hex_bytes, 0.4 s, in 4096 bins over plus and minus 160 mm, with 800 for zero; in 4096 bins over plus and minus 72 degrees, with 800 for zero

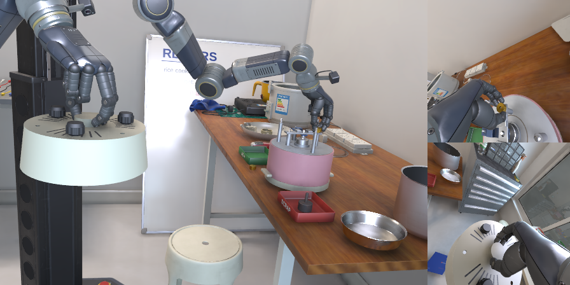R -189 154 631, 0 100 0, 89 0 -45, 32, tips 14 23 124, 23 69 125, 6 71 125, -10 43 56, -22 42 51. L 355 273 1220, 0 100 0, -79 0 -62, 17, tips 15 -31 125, 24 -63 125, 6 -63 125, -10 -40 66, -22 -39 59. Base. Camera 460, 2 28 96, 100 -9 0

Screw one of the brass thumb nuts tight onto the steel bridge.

800800800800800800D3A8008008008008008008008008008008008008008008007FB8008017FE7FD8FCFDD8087A97E77FB8317F37FF82F7F28018017CF8087F37E3800800800
